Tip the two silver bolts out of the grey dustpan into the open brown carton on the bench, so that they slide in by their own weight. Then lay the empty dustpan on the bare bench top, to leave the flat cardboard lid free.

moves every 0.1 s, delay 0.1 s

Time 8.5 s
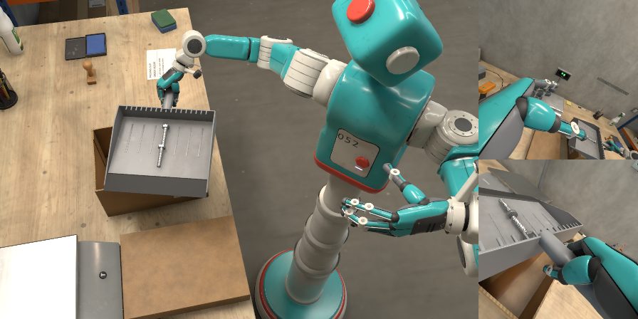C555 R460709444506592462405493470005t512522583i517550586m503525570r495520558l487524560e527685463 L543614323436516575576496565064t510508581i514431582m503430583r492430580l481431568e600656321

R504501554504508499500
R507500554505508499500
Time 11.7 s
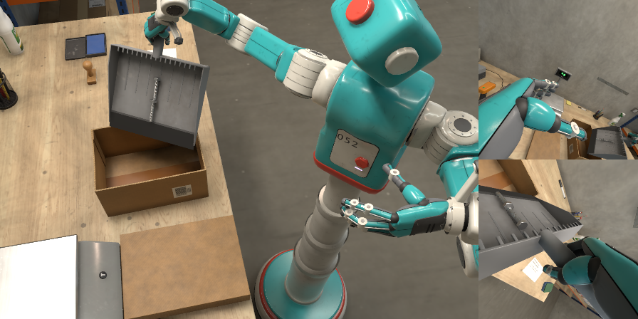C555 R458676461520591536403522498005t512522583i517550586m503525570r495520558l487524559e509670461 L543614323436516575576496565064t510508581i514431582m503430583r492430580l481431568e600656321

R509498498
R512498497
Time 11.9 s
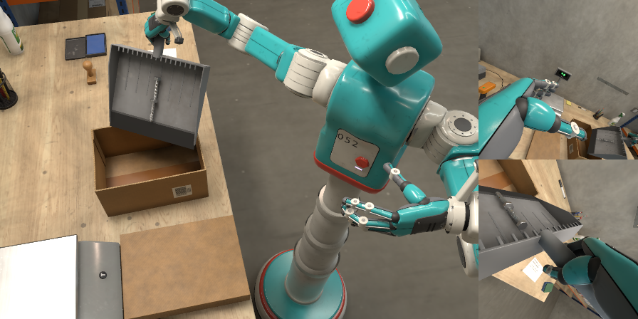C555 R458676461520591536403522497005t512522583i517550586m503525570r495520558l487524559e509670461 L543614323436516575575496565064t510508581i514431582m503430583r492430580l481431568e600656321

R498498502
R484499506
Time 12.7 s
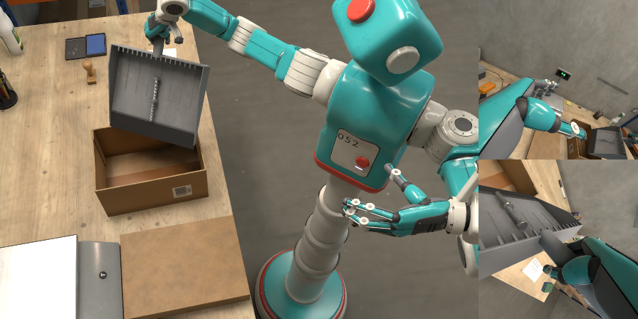C555 R456676462520591536403522497006t512522583i517549586m503526570r495520558l487524559e508671460 L543614323436516575576496565064t510508581i514431582m503430583r492430580l481431568e601656321

R510499497m501498498
R507498499t498505499m501497498
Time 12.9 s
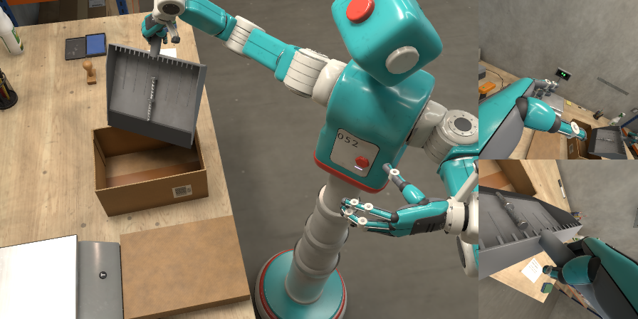C555 R457676461520591536403522497007t511521583i517549586m503526570r495520558l487524559e508671460 L542614323436516575576496565064t510508581i514431582m503430583r492430580l481431568e600656321

hold
hold
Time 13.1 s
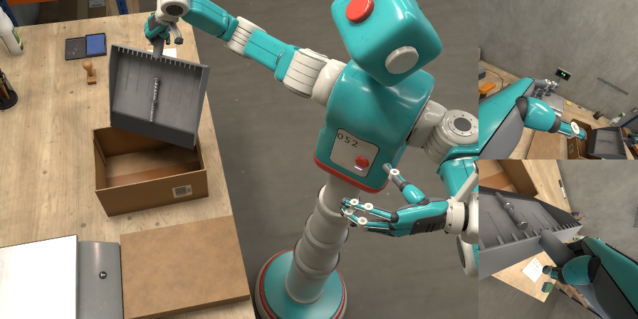C555 R458676461520591536403522497007t511521583i517549586m504525569r495520558l487524559e508671460 L543614323436516575576496565064t510508581i514431582m503430583r492430580l481431568e600656321

R512498497
R517498495e509502506
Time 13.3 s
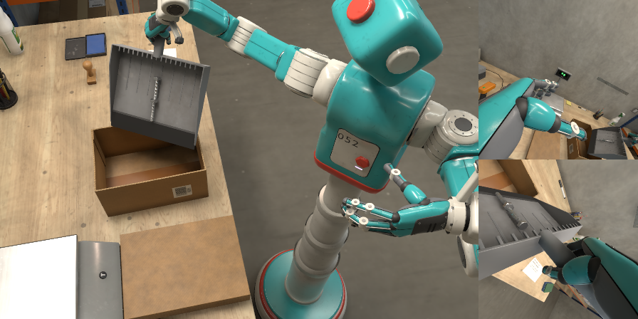C555 R458676461520591536403522497007t511520583i517549586m504525570r495520558l487524559e509672460 L543614323436516575575496565064t510508581i514431582m503430583r492430580l481431568e600656321

R496498502
R475499509
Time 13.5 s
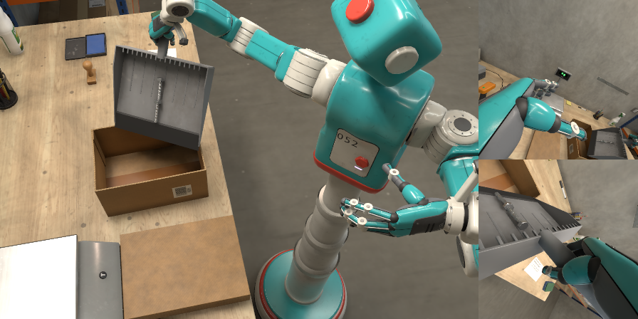C555 R461676460520591536402522497007t511520583i517549586m504525569r495520558l487524559e510672461 L543614323436516575575496565064t510508581i514431582m503430583r492430580l481431568e600656321

R494499502
R522499493
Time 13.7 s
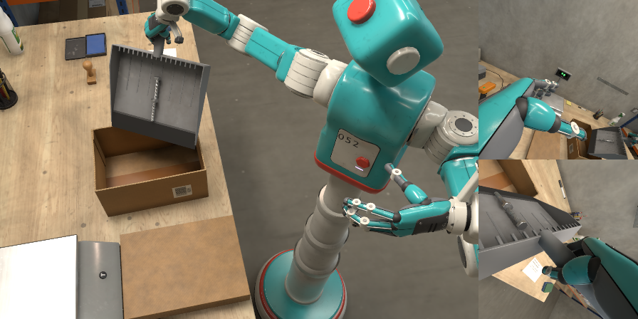C555 R455676462520591536403522497007t511520583i517549586m504525569r495520558l487524559e508670460 L543614323436516575575496565064t510508581i514431582m503430583r492430580l481431568e600656321

R509498499
R481498508
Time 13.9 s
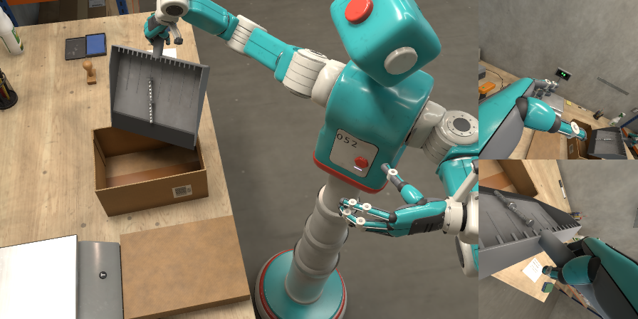C555 R460676460520591536403522497007t511520583i517549586m504525569r495520558l487524559e509671461 L542614323436516575576496565064t510508581i514431582m503430583r492430580l481431568e600656321

R486499505
R507499498
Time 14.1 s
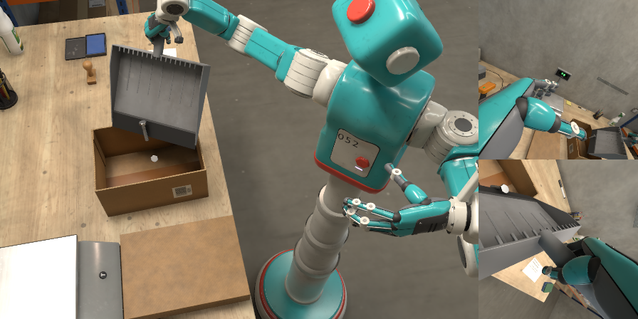C555 R455676462520591536403522497007t511520583i517549586m504524569r495520557l487524559e507669460 L543614323436516575575496565064t510508581i514431582m503430583r492430580l481431568e600656321

R513498496
R508498499
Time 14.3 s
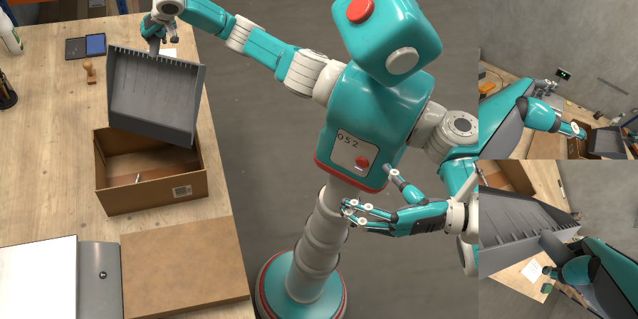C555 R457676461520591536403522497007t511520583i517549586m504524569r495520557l487524559e508671460 L542614323436516575576496565064t510508581i514431582m503430583r492430580l481431568e600656321

R504499500500500500500
hold
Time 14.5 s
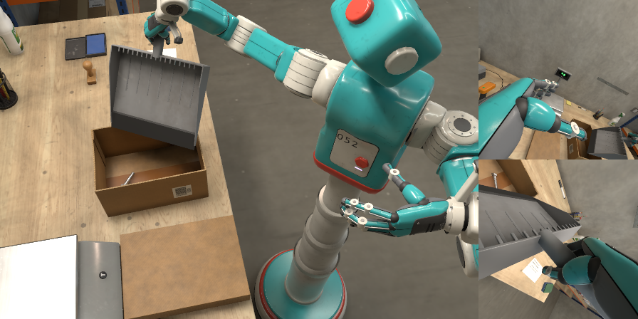C555 R458676461520591536402522497007t511520583i517549586m504524569r495520557l487524559e509671460 L543614323436516575576496565064t510508581i514431582m503430583r492430580l481431568e600656321

hold
hold
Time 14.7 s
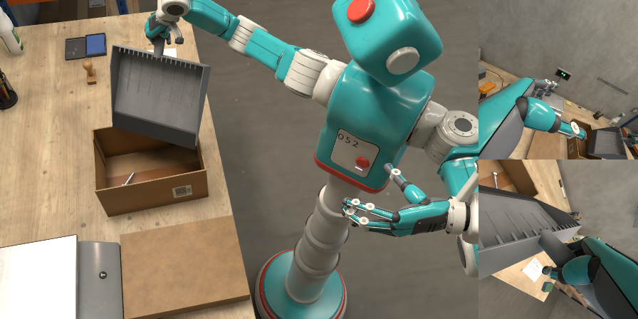C555 R458676461520591536403522497007t511520583i517549586m504524569r495520557l487524559e508671460 L543614323436516575575496565064t510508581i514431582m503430583r492430580l481431568e600656321

hold
R502499503496502501500
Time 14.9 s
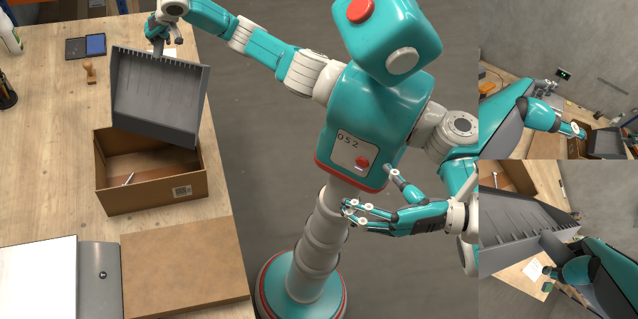C555 R458676461520591536403522497007t511520583i517549586m504524569r495520557l487524559e508671460 L543614323436516575575496565064t510508581i514431582m503430583r492430580l481431568e600656321

R502500506493505503500
R502502510490508505500
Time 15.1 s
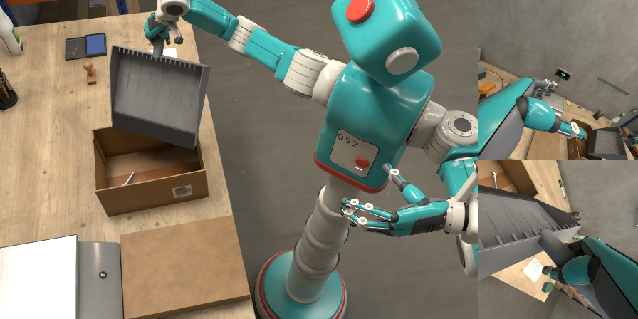C555 R458676461520592534402522498007t511520583i517549586m504524569r495520557l487524559e509671460 L543614323436516575576496565064t510508581i514431582m503430583r492430580l481431568e600656321

R501505512488510506500
R501507513488512506500
